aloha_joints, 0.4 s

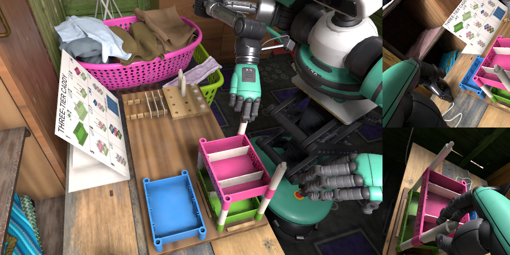R joints 115 35 -81 117 83 -64 26, 471 56 266, 1 2 -100, 50 87 2, 10, tips 15 35 123, 24 60 125, 6 60 124, -10 43 56, -22 41 51. L joints 46 70 13 103 104 -87 -26, 519 364 360, 17 -18 -97, -67 70 -25, 96, tips 15 12 123, 21 -106 124, 4 -106 125, -12 -107 122, -28 -104 102. Torso joints 90. Base. Camera 863 449 752, -34 -61 -72, -89 45 4
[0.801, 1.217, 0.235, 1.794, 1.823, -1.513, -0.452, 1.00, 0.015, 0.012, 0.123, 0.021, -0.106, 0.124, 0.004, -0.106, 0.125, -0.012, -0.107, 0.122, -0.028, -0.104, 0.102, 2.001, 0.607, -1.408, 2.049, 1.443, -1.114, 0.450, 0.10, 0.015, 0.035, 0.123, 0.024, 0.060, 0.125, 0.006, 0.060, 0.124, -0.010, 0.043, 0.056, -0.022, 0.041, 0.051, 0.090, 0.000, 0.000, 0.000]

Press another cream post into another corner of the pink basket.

[0.809, 1.219, 0.224, 1.789, 1.824, -1.511, -0.454, 1.00, 0.015, 0.012, 0.123, 0.021, -0.106, 0.124, 0.004, -0.106, 0.125, -0.012, -0.107, 0.122, -0.028, -0.104, 0.102, 1.996, 0.611, -1.448, 2.053, 1.420, -1.078, 0.454, 0.00, 0.017, 0.064, 0.111, 0.020, 0.044, 0.119, 0.005, 0.046, 0.118, -0.010, 0.043, 0.056, -0.021, 0.041, 0.052, 0.089, 0.000, 0.000, 0.000]
